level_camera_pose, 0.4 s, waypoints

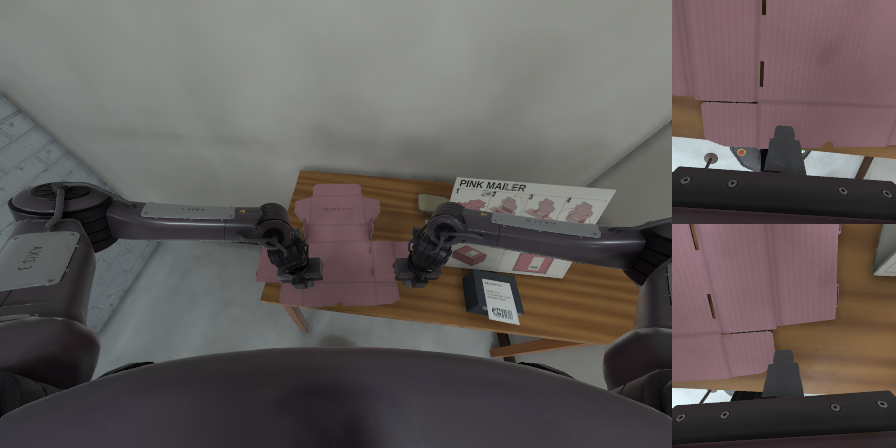R 212 651 241, 0 100 1, 100 0 2, 0. L -77 648 237, 16 99 0, 99 -16 1, 0. Base. Head 0 55. Camera 711, 0 82 57, 100 0 0
R553663310500600501600500502000 L481662309516599500599484501000 B500500500 E500500

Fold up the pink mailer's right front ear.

R553675308500600500600500502000 L481674307516599500599484501000 E499500
